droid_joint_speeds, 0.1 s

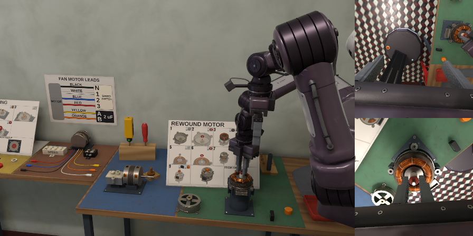R joints 115 39 -121 110 -69 13 80, 457 -176 974, 1 0 -100, -98 22 -1, 18. L joints 163 16 -117 114 -55 62 -145, 343 21 1227, 0 0 -100, 41 -91 0, 110. Torso joints 755. Base. Camera 20 895 1606, 54 -77 -35, -82 -57 0

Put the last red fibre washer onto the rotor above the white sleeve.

[-0.05, 0.00, -0.01, 0.00, 0.03, -0.05, 0.01, 0.86, 0.00, 0.00, 0.00, 0.00, 0.00, 0.00, 0.00, 0.00, 0.000, 0.000, 0.000, 0.00]
